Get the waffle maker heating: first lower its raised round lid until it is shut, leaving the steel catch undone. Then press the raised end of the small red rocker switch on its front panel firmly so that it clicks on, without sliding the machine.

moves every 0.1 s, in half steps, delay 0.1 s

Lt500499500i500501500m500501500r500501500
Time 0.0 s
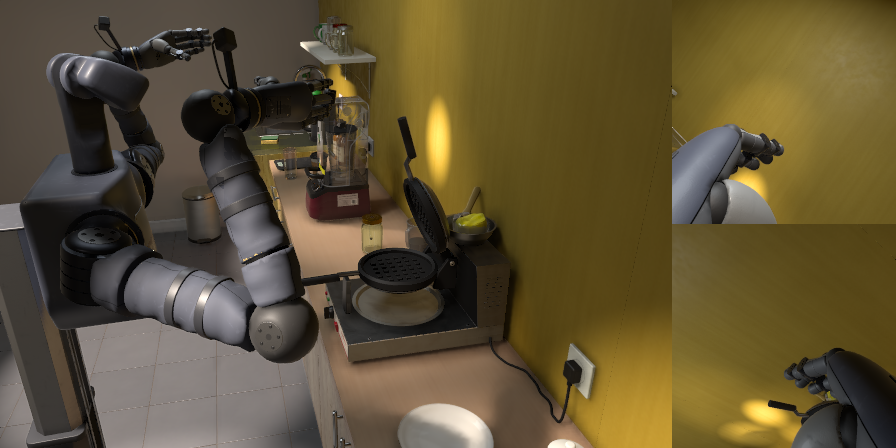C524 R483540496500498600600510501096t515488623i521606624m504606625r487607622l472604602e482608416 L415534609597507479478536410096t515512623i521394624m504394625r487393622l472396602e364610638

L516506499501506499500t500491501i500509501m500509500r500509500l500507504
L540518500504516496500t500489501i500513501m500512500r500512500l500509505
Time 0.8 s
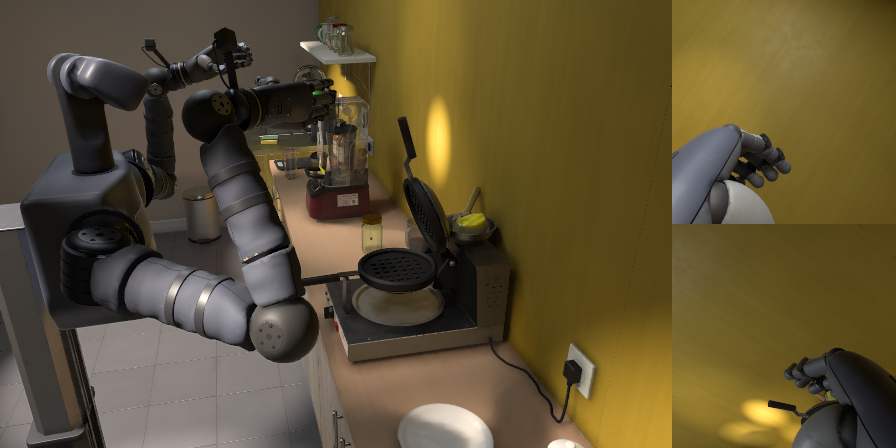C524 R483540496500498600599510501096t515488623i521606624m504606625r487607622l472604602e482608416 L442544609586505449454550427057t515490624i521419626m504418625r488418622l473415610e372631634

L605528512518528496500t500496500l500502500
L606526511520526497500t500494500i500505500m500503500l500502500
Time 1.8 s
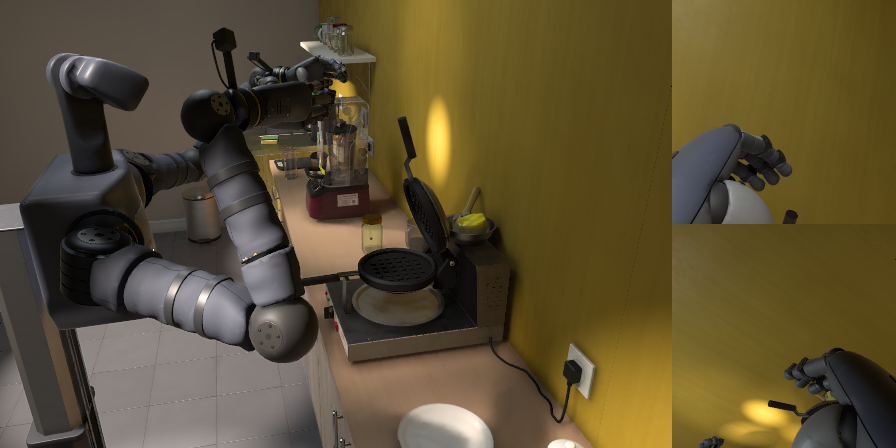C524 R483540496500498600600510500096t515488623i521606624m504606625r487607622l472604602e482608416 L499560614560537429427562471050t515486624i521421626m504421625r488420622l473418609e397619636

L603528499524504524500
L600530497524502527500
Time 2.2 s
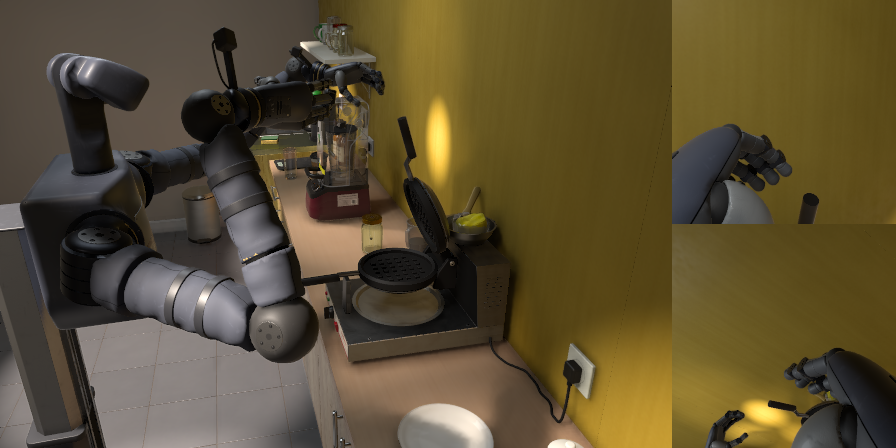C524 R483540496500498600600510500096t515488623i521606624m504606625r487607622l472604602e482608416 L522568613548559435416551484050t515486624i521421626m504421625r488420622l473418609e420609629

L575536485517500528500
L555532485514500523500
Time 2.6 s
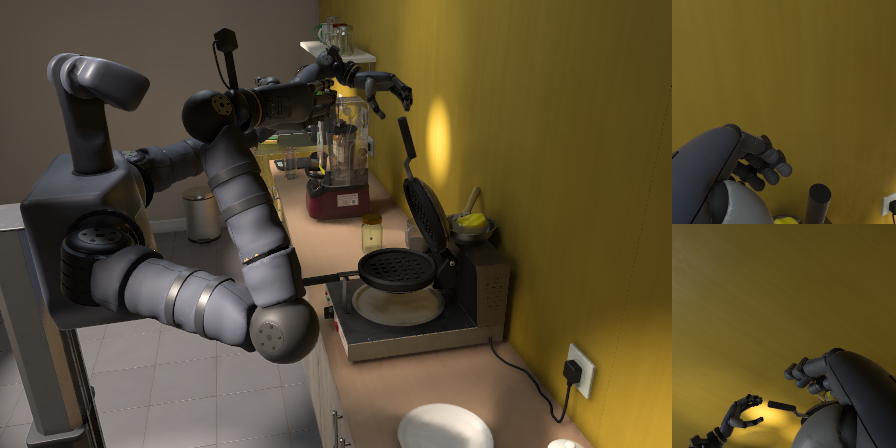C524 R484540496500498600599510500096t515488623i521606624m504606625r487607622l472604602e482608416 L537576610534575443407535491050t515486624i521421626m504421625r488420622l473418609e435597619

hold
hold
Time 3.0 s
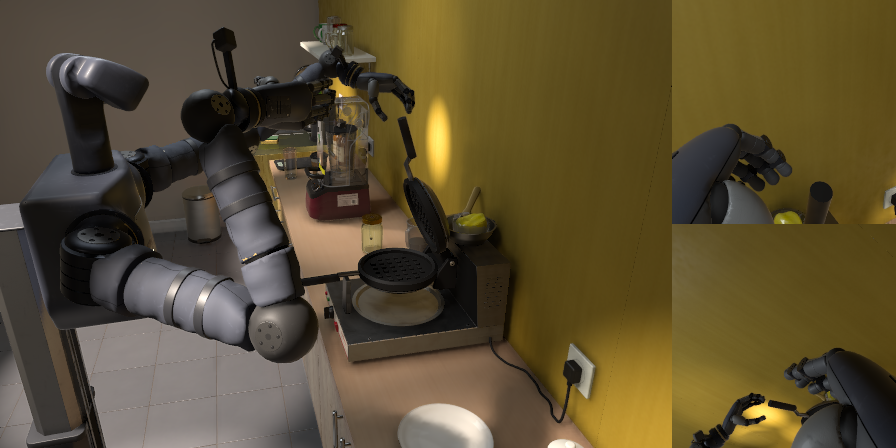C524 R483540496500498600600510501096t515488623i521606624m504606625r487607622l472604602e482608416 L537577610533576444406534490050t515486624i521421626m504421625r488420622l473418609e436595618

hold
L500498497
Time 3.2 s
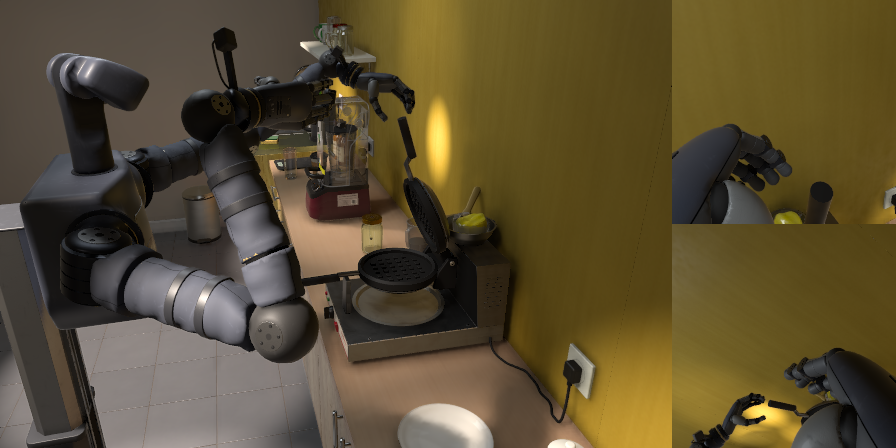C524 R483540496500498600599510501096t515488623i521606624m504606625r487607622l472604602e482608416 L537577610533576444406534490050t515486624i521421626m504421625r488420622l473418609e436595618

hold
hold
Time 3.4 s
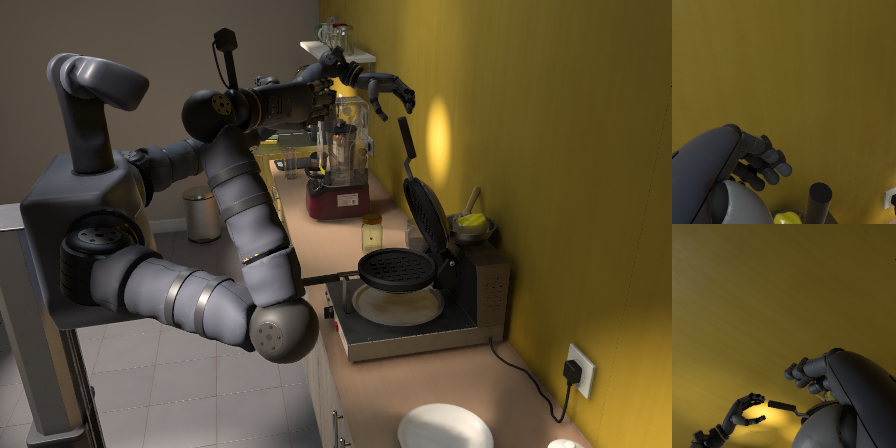C524 R483540496500498600599510501096t515488623i521606624m504606625r487607622l472604602e482608416 L537577610533576444406534490050t515486624i521421626m504421625r488420622l473418609e436595618

hold
hold
R501518510500498508500t500503501i500497501m500497500r500497500l500498501 L509514489t500497500i500504500m500504500r500503500l500504500
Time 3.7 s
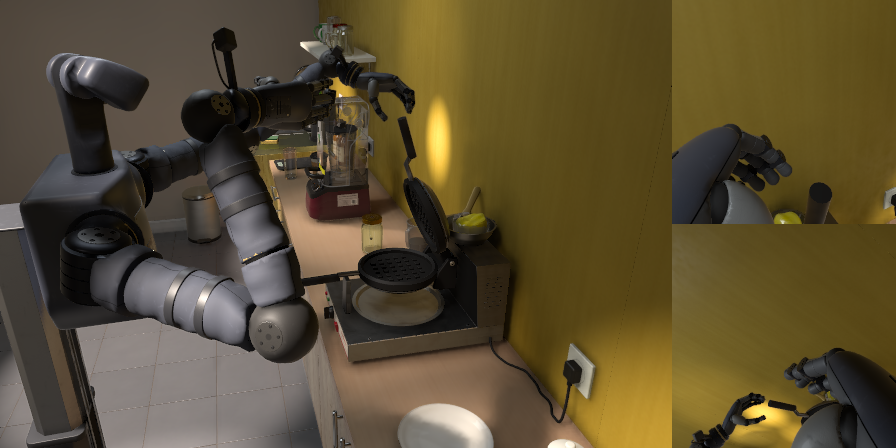C524 R483540496500498600600510501096t515488623i521606624m504606625r487607622l472604602e482608416 L537577610533576444406534490050t515486624i521421626m504421625r488420622l473418609e436595618

R503536520501496518500t500511501i500489501m500488500r500488500l500491504 L516530479t500495500i500503500m500501500r500505500l500505500
R505550528500496525500t500512501i500489501m500488500r500488500 L520542472t501483498i500509499m500505499
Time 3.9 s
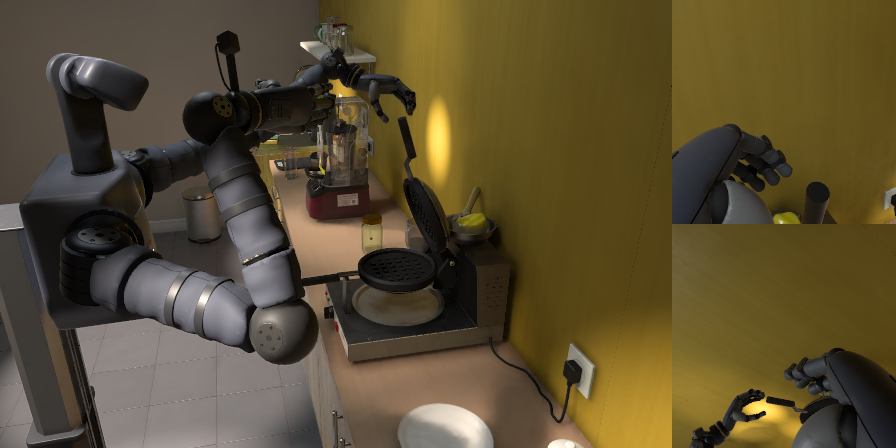C524 R483542498499498600599514502096t515489624i521604625m504605625r488605622l472603603e482609416 L538579608533576444406534490047t515485624i521423626m504422625r488421622l473420609e436596617

R507562533500496531500t500512500i500488500m500488500r500489500 L521544470t500494500i500506500m500507500r500506500l500506500
R504570535498496535500t500511500i500489500m500488500r500488500l501493503 L520544469t500490500i500512500m500512500r500512500l500512500
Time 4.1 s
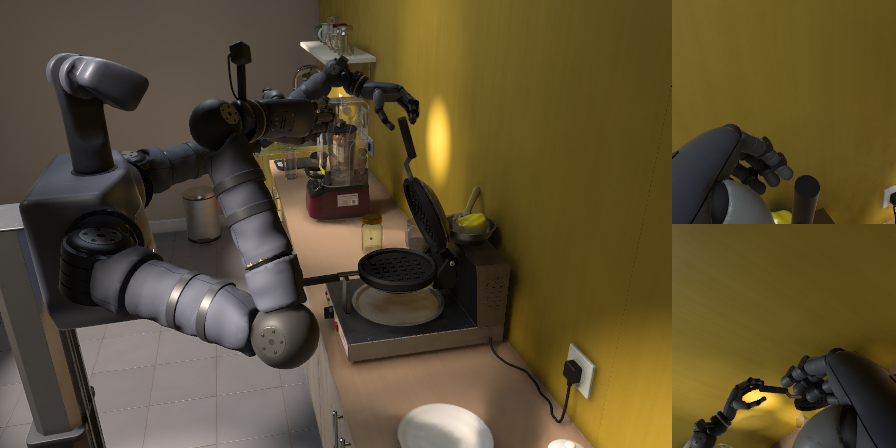C524 R484548501497498600597525503081t515499624i521594626m504595625r488595622l472596606e483611417 L540584605533576444406534490035t516476624i521427625m504424625r488424622l472423609e437600617

R501574535497496537500t500512500i500489500m500488500r500488500l501486503 L517540472t499492501i500511500m500511500r500512500l500512500
R498576533497496537500t500513500i500489500m500488500r500488500l500480503e498542521 L513532476t499491500i500512500m500512500r500512500l500512500
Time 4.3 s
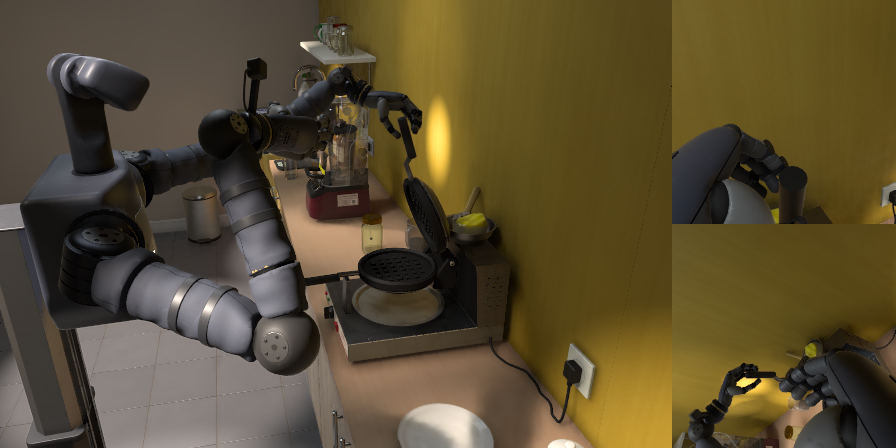C524 R484557505496498600592538504067t515505624i521587626m504588625r488588622l472593607e483615419 L543589602533576444406534490026t515473624i521433626m504432625r488431622l472431609e438603616

R497578531497498537500t500512500i500489500m500488500r500488500l500485501 L510524482t500502500i500506500m500505500r500505500l500505500
R497578531497498537500t500510500i500488500m500489500r500489500l500496500 L509518486i500504500m500505500r500505500l500504500
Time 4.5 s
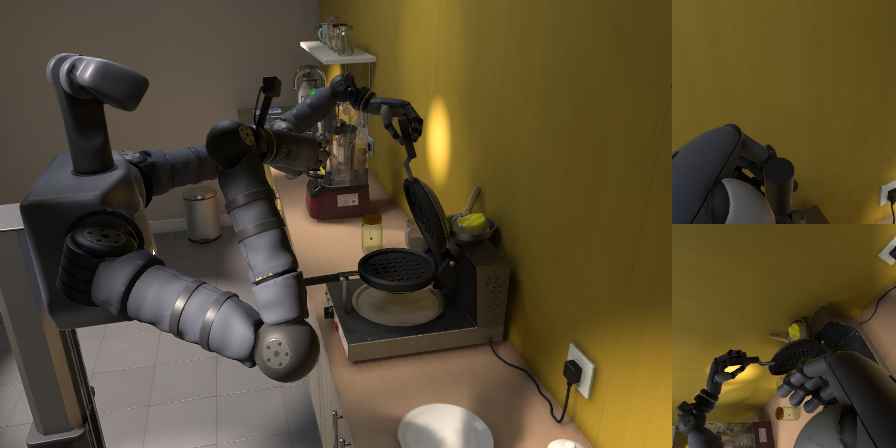C524 R484565509495498600586551505053t515513624i521581626m504581625r488581622l472579610e482620421 L544592599533576444406534490014t515468625i521440626m504438625r488438622l472437609e438606616

R498580530497500537500t500508500i500495500m500495500r500495500l500497500 L504514490t501489497i500506498m500502499l500503500
R494584528494500537500t500502500i500496500m500496500r500496500 L494508494501504499500t502472490i499512495m500506497l500502500e494504506
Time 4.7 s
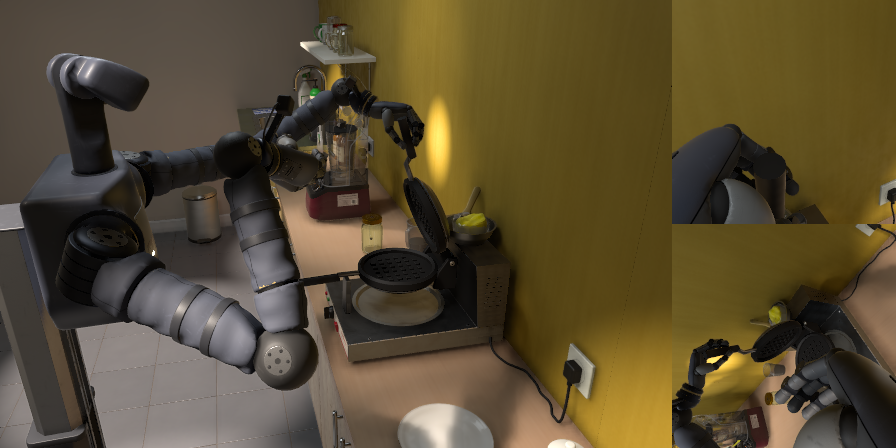C524 R484574512495498600578563505039t515519625i521573626m504573625r488574622l472576609e481625422 L545594598533576444406534490016t515472624i521442626m504440625r487440622l472439609e438607615

R491584528494500537500t500499500m500499500 L484506496501506496500t504461483i499517492m500508496r501506498e486508514
R491584528494502537500t500504499i500495499m500497499 L476506496503508494500t503474487i499512494l500503500
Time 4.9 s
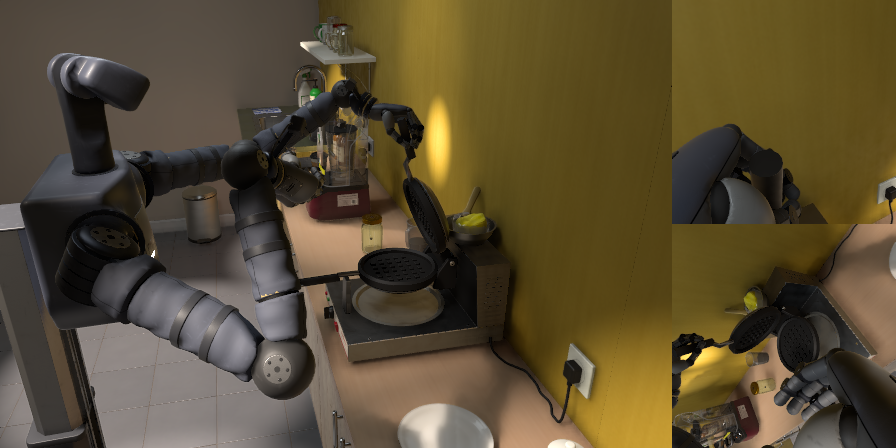C524 R483584515495499600568574504036t515521625i521572626m504572625r488572622l472574610e480630423 L544595597533576444407535492000t516458621i521448623m504443624r487439623l472440609e438607616

R491586528494504537500t500502500i500499500m500499500 L469508497504510493500t503480491i499511495r501508497
R490588527494506537500t500506499i500497499m500498499 L460512494504514490500t503482491l500504500
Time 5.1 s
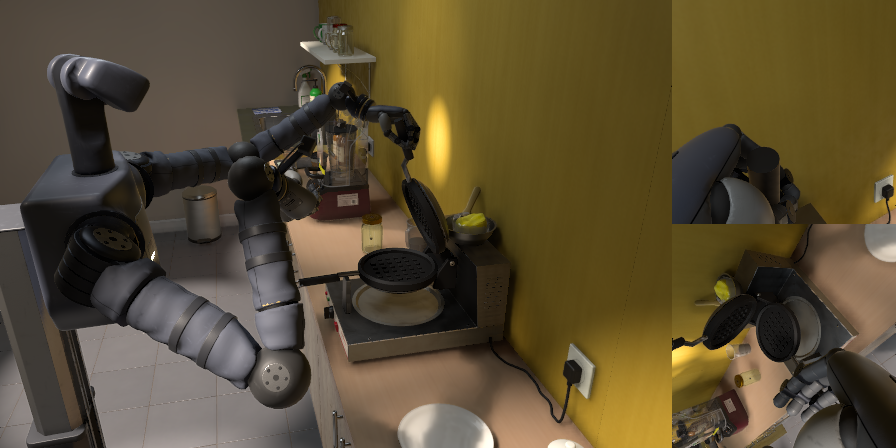C524 R483594518496501600556583501033t515522624i521570625m504571625r488571622l472574610e478635425 L542596597533576444407538496000t515455620i520448623m504443624r487438623l472442609e436609618

R487592527495508535500t500500501i500501500m500500501e470554513 L452516494504516487500t503484493i500510496
R484594527494510534500t500499500i500501500e466556514 L442522493507520484500t503486494i500509497m500504499r501507497
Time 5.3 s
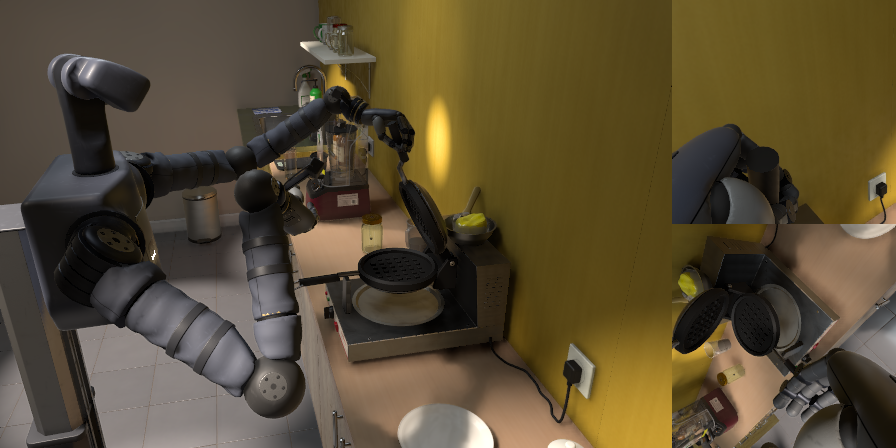C524 R482604521499502600544590499030t515524624i521569625m504570625r488571622l472574610e476640426 L538598596534576444409542502000t515456621i520447623m504444623r487438622l472444609e433613620

R484594527494510534500 L436528492509522483500t502489496i500508498m500503500l501501500
R486596528496512535500 L431534492510524482500t502491497i500506498m500502500r501506498
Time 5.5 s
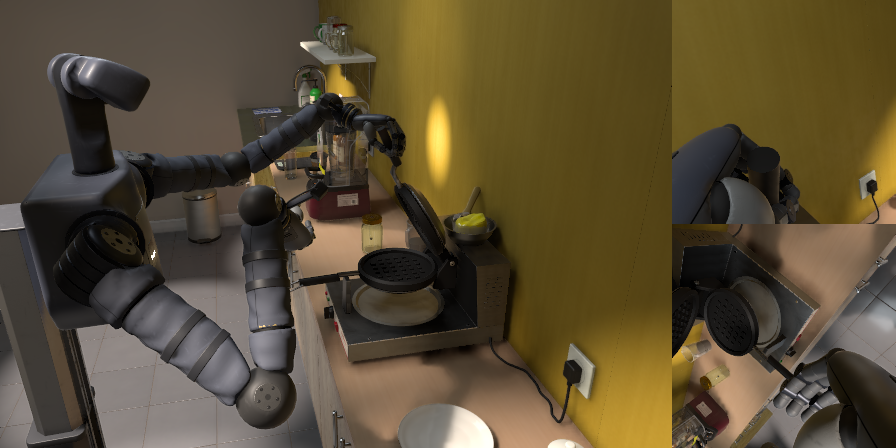C524 R481615524502504600532595495032t515523624i521570625m504571626r488571622l472574610e472647427 L532601594535575444413548510000t516456621i520448624m504444624r487438622l472445609e428618622

R486600528496514535500 L428540492514526480500t501493498i500505498r500503499l500502500
R483600528496516532500 L428544492516526479500t500496499i500504499m501500500
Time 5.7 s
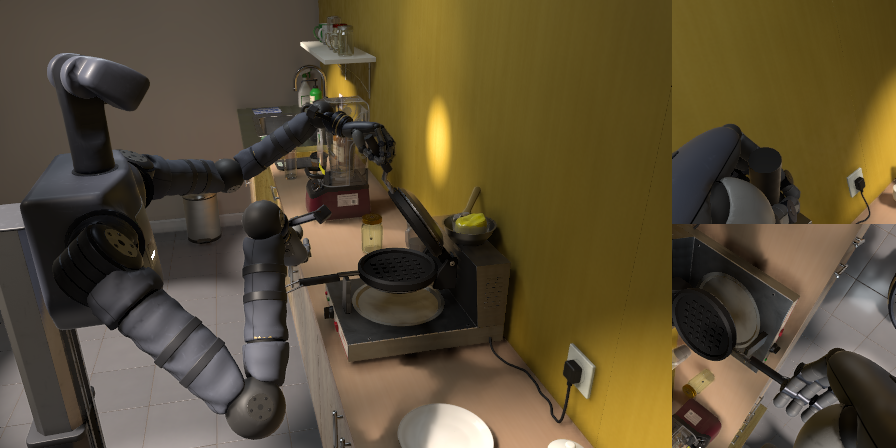C524 R479626527506506600518598493033t515523624i521570625m504571626r488571622l472574610e467653428 L524605593536575445418554520000t516457622i521448624m504445624r487439622l473445609e422623625

R483600528497518531500m500500499 L428550492516526479500t500498500i500502500r500502499
R484600530500518531500e439554512 L429556494517526480500t500500501i500501500m500499501
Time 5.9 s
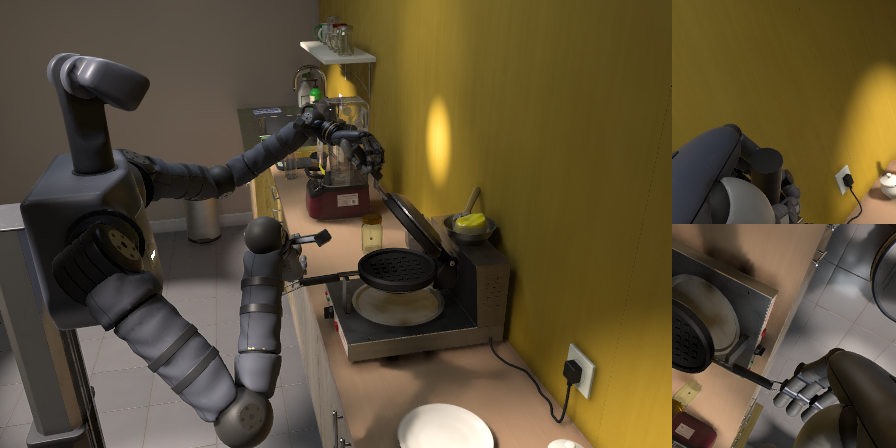C524 R478637530512509599505599491033t515523624i521570625m504571626r488571622l472574610e462658428 L517611592537576446425559531000t516458622i521448625m504444624r487438622l472447609e416628626

R484600530501520530500 L434560492519524482500t500501501r501502499
R484600530501522527500 L438564494520524480500t500501500i500499500m499499500
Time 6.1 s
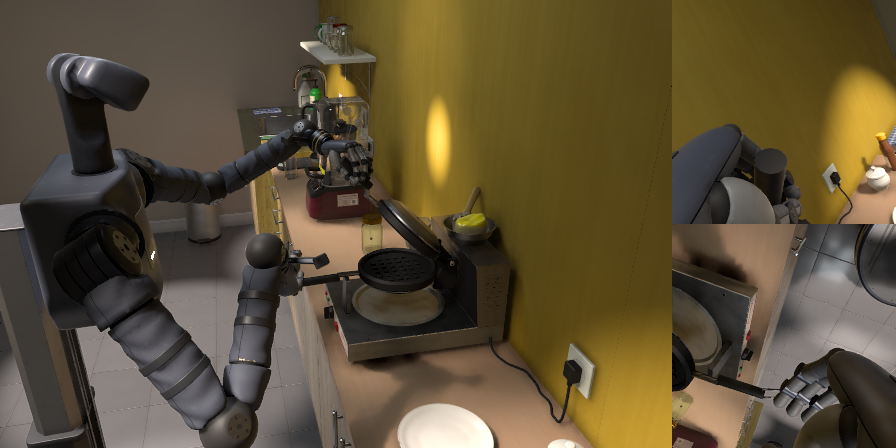C524 R477649534518510598492599491033t515523624i521570625m504571625r488571622l472574610e455664430 L509617591538577448433562542000t516460623i521448625m504443625r487437622l472447609e409633627

R486600531503522525500 L439568492521522479500t499501500r501502499
R486600531504522527500 L443574494523520480500r500501500
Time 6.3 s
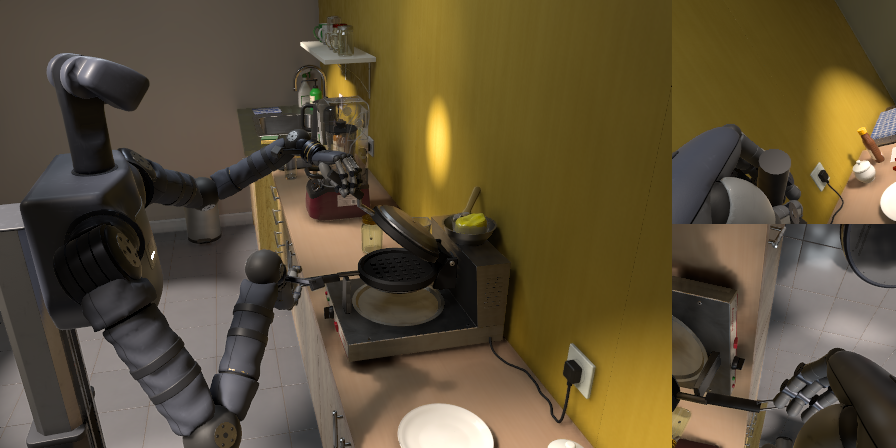C524 R475660537525511596482598493033t515523624i521570625m504571625r488571622l472574610e448670431 L503625590540577451443563553001t516461624i521447625m504442625r487437622l472447609e403637628

R486600534505524525500 L449578494523520480500t499500500i500499500
R487600535510526524500 L453582493523518483500t499500500e451524495
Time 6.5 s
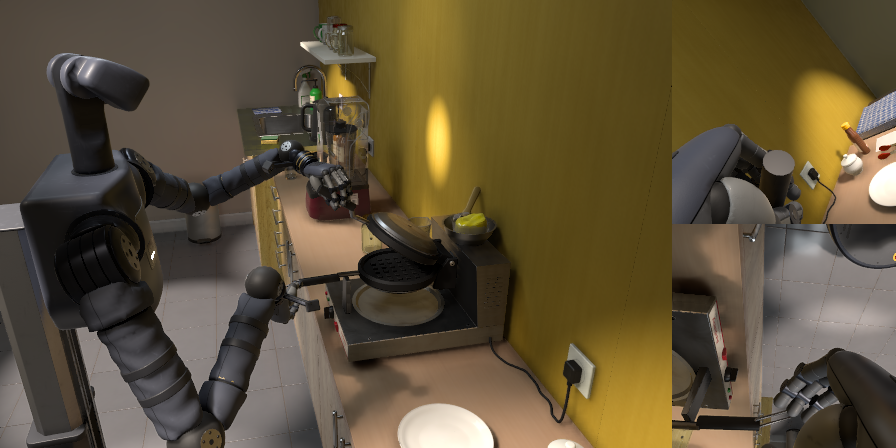C524 R474671541532512594471596497033t515523624i521570625m504571625r488571622l472574610e440674432 L497633589542579455452562562003t516462624i521447625m504441625r487437622l472447609e397641627

R490600538511526523500 L458584494523516483500t499500500e452520494
R493598541511526523500 L463584497524516482500t499500500
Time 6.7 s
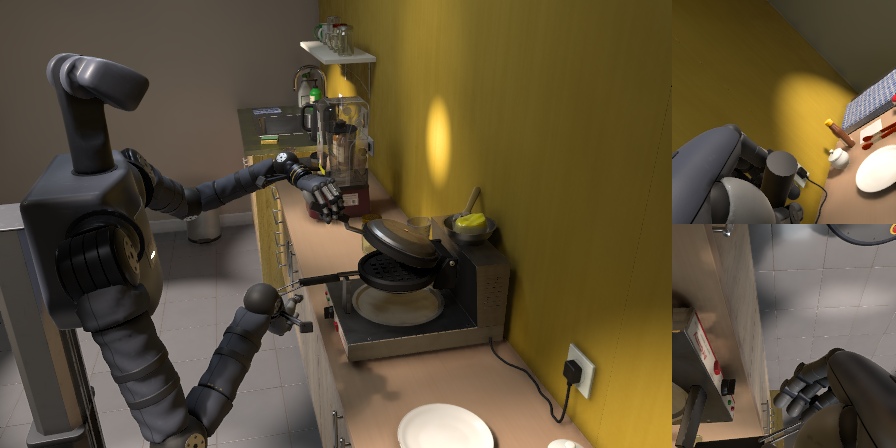C524 R473683545540512591462593505033t515523624i521570625m504571625r488571622l472574610e432678434 L492643589545579459460559570004t516463624i521446625m504441625r487437622l472447609e391644627

R495594547514526523500e457514531 L470586496526514483500
R501590552515526521500e470512538 L475582497524510485500
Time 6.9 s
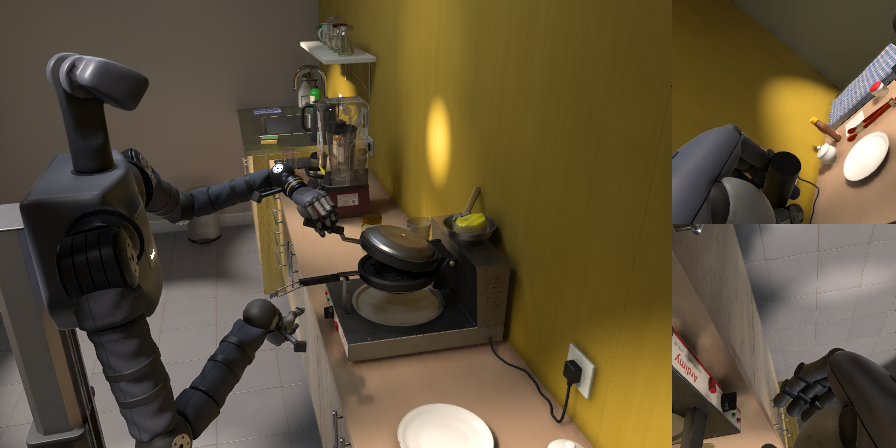C524 R473693550548511587455588513033t515523624i521570625m504571625r488571622l472574610e424680438 L488652588548580464469555578005t516464624i521446625m503441626r487437622l472447609e386647625

R507584558515526521500e470510555 L482576498521508487500
R514568565517524520500 L487566498518506490500
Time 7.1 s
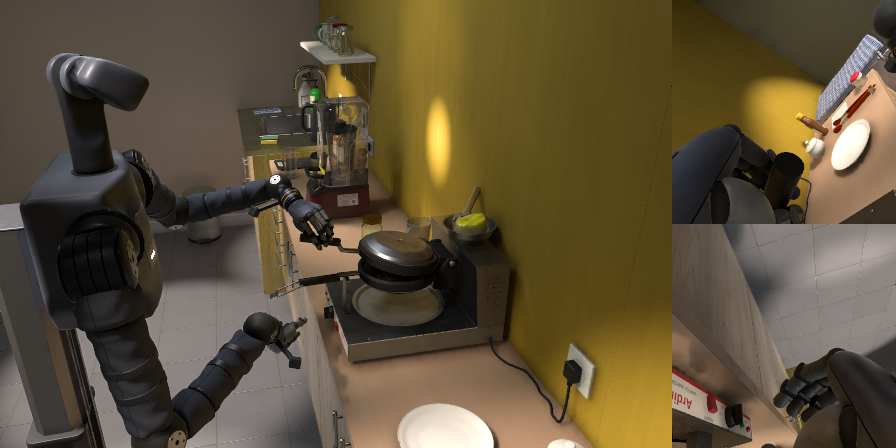C524 R473703556556511582450584523033t515523624i521570625m504571625r488571622l472574610e421681442 L486662588552580469474549583006t515464625i521446625m503441626r487437622l472447609e382649624

R519552568517522517500 L490558499516506490500
R525532565515520513500e505496568 L494548500513504490500t500499500
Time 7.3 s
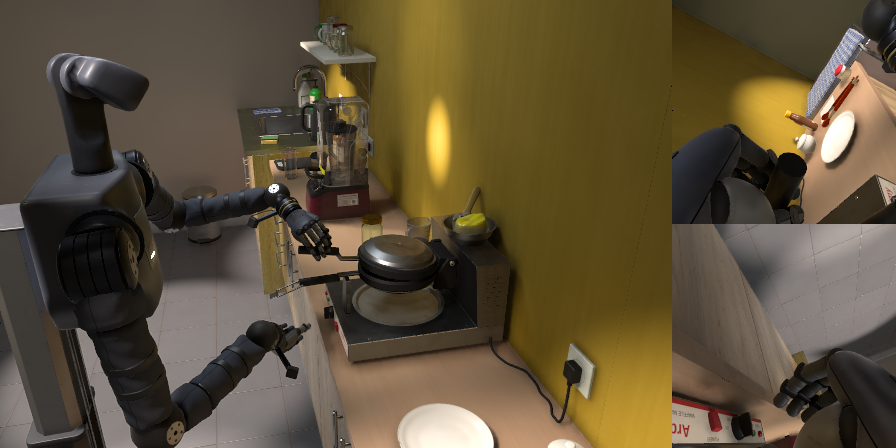C524 R475711563562510578447578533033t515523624i521570625m504571625r488571622l472574610e418682449 L485669588554579473478544587006t515465625i521446625m503441626r487437622l472447609e379651622

R528514560514516511500e525490554 L496538501511502494500
R527500547513512510500e535490538 L497526500509502497500
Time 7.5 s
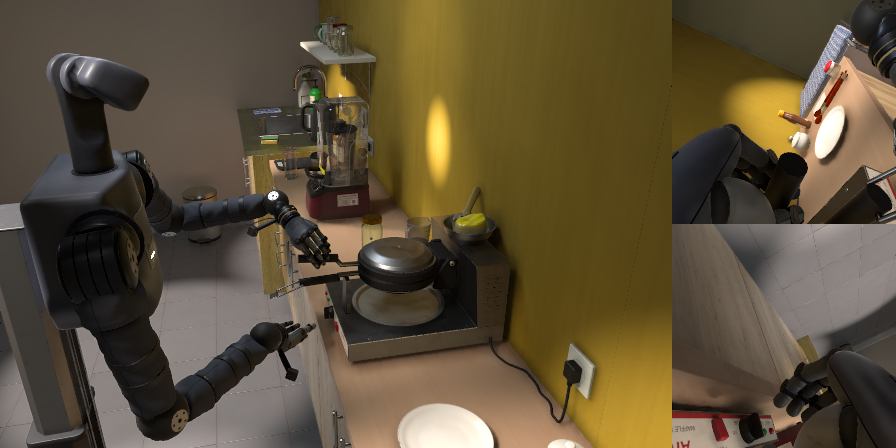C524 R477714570567508574446573541033t515523624i521570625m504571625r488571622l472574610e418682457 L485674588557579476481541589007t516465625i521446625m503441626r487437622l472447609e378653621

R520494534508508509500e532490524 L497518500506500497500
R511496517504504504500e520494511 L497508500
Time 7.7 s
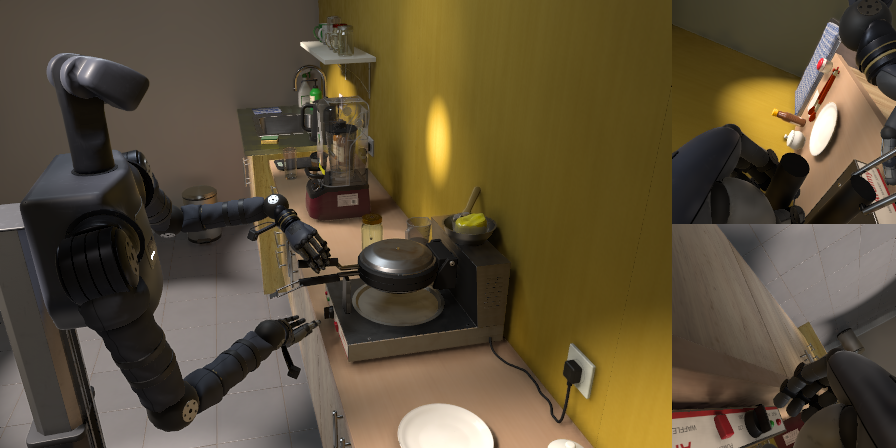C524 R480714575570508571445569547033t515523624i521570625m504571625r488571622l472574610e422680461 L484677588557579478482538591007t516465625i521446625m503441626r487437622l472447609e378654620

Re507498504
R500498500
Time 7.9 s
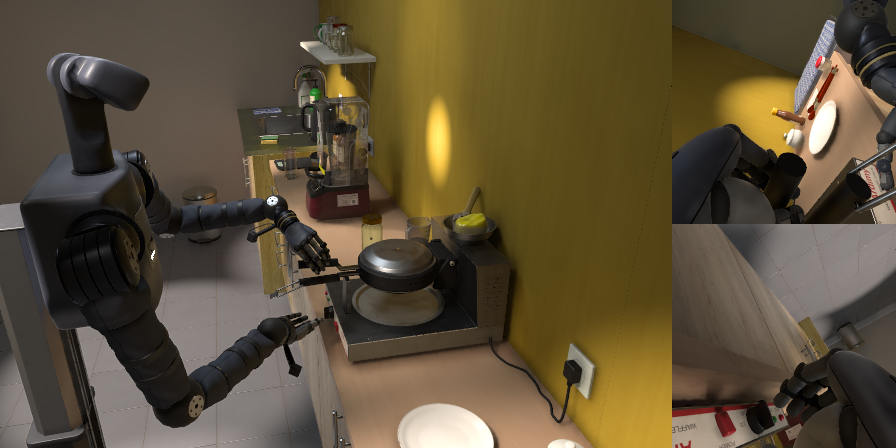C524 R481714576571508570445568548033t515523624i521570625m504571625r488571622l472574610e424680463 L484677588558578479482538591006t515464625i521446625m503441626r487436622l472447609e377654620

hold
hold
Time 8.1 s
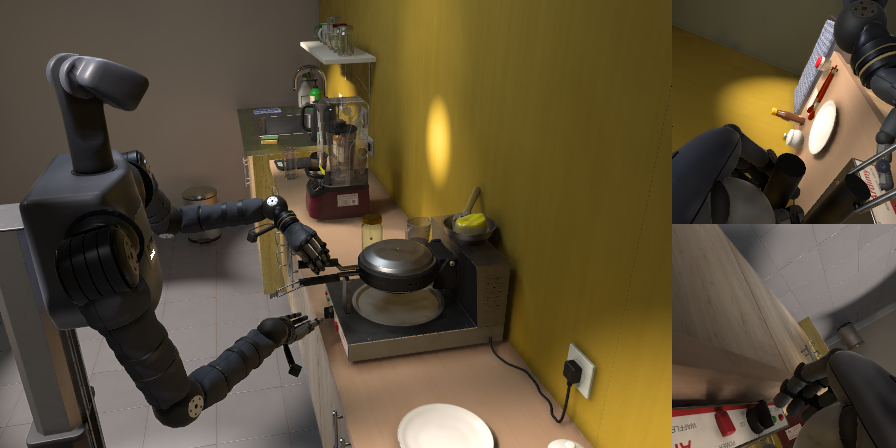C524 R481713576571508570445568548033t515523624i521570625m504571625r488571622l472574610e424680463 L484677588558579479482538591006t515464625i521446625m504441625r487436622l472447609e377654620

Lr501502499
Rt504502501i500505501m500501501
Rt528516498i501524500m500514504r500505501
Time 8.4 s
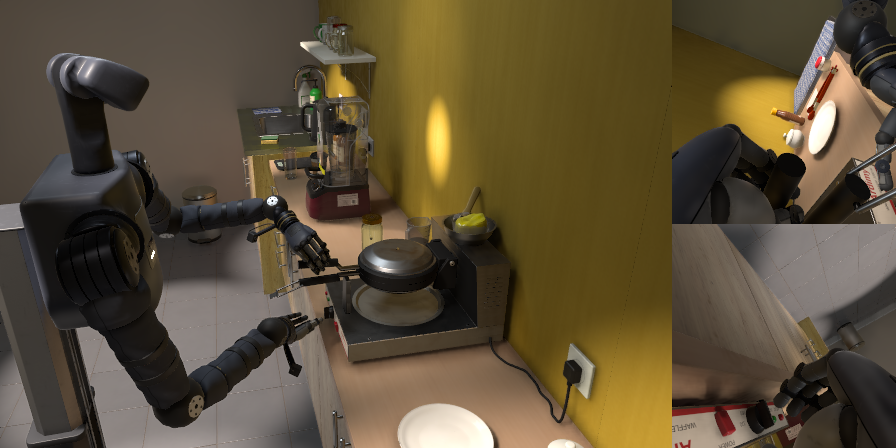C524 R481713576571508570445568548033t515523624i521571625m504571625r488571622l472574610e424680463 L484677588558579479482538591006t515464625i521446625m504441625r487436622l472447609e377654620

Rt548536485i503548491m500539502r498524502l498508499
Rt547554468i505557479m500567487r497546495l493522495 Lr500501499
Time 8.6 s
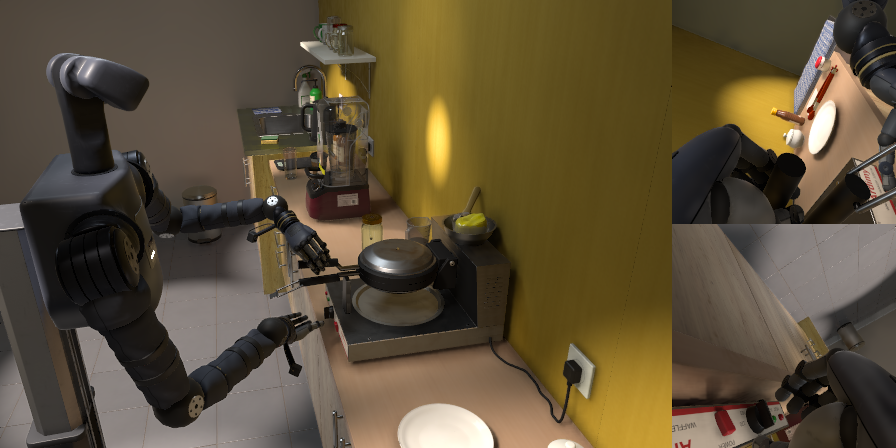C524 R481713576571508571445568548037t532530625i522585626m504579628r487574623l472574610e424680463 L484677588558579479482538591006t515464625i521446625m504441625r488436622l472447609e377654620

Rt521561457i505547473m500563476r496557483l490537486
Rt495549463i503526480m500541476r497544479l492535482
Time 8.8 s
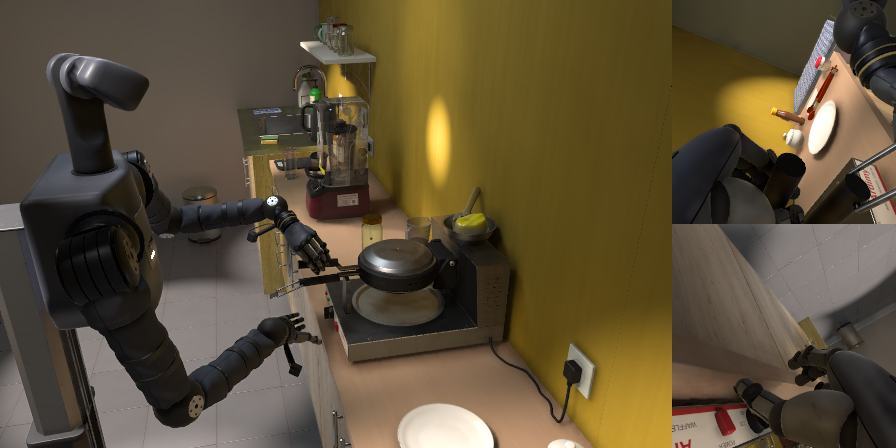C524 R481713576571508571445568548045t569564604i525625613m504624623r485606622l468588607e424680463 L484677588558579479482538591006t515464625i521446625m504441625r488436622l472447609e377654620

Rt486528479i501511489l495526481 Lr500501500
Rt490509495i499500501m500504497l498511490
